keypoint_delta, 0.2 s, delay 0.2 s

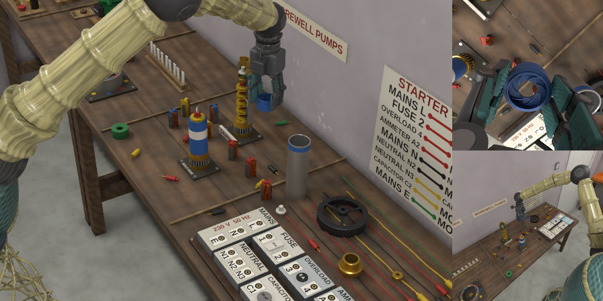R 103 993 1585, 0 100 -1, 84 -1 -54, 50. Base. Camera 1248, 0 59 80, 100 1 0

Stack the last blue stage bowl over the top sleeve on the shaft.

R407472512501499486495501515 B500500500
